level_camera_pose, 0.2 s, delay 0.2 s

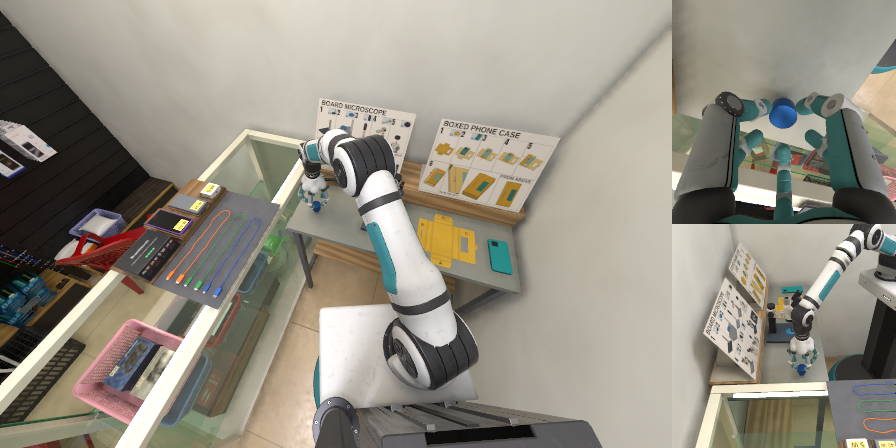R -89 752 654, 0 100 0, -77 0 -63, 57, tips 0 -36 147, 34 -11 147, 21 29 146, -21 30 147, -35 -11 147. Base. Camera 847, 0 82 57, 100 0 0
R478688413500600500423500437057t500500500i500500500m500500500r500500500l500500500 B500500500

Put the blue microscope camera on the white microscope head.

R478692414500600500423500437057t500501500m501501500
